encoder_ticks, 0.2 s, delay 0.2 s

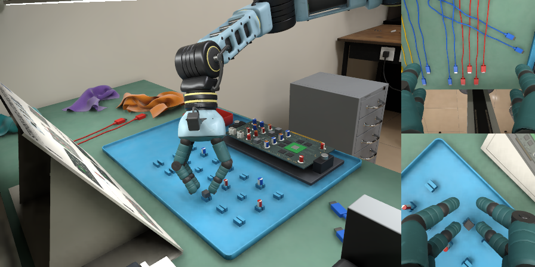R joints 79 46 -88 68 -83 58 -119, 631 -261 50, 29 31 -91, 73 -68 0, 19, tips 19 -18 131, 19 18 131, -19 18 131, -19 -18 131. L joints 96 27 -72 87 -85 111 -29, 489 103 267, 0 0 -100, 0 -100 0, 112, tips 19 66 131, 19 -66 131, -19 -66 131, -19 66 131. Torso joints 655. Base. Camera 890 139 381, -50 -75 -43, -81 58 -9
2943,2573,1041,2819,1109,2713,690,19,19,-18,131,19,18,131,-19,18,131,-19,-18,131,3143,2359,1224,3035,1076,3307,1718,112,19,66,131,19,-66,131,-19,-66,131,-19,66,131,655,0,0,2048

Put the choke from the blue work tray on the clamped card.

2925,2565,1040,2802,1109,2697,677,19,19,-18,131,19,17,131,-19,17,131,-19,-17,131,3143,2359,1224,3035,1076,3307,1719,112,19,66,131,19,-66,131,-19,-66,131,-19,66,131,655,0,0,2048
